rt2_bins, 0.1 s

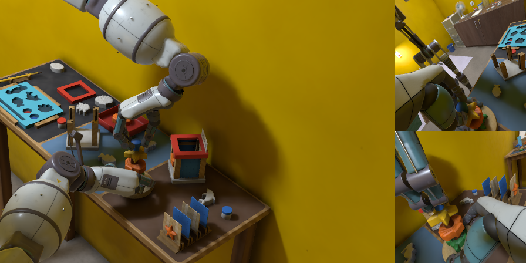R 628 73 31, 52 61 -60, 76 -65 0, 49, tips 25 11 153, 23 106 155, 8 54 85. L 631 77 155, 0 0 -100, 99 -16 0, 17, tips 20 -36 153, 34 -75 154, 9 -73 154. Base. Camera 205 -1217 1166, 34 74 -58, 93 -35 10

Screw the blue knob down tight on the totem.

0 128 128 128 128 128 128 184 128 128 128 128 128 128 128 128 128 128 128 128 129 127 140 215 128 128 128 128 128 128 128 128 128 128 128 128
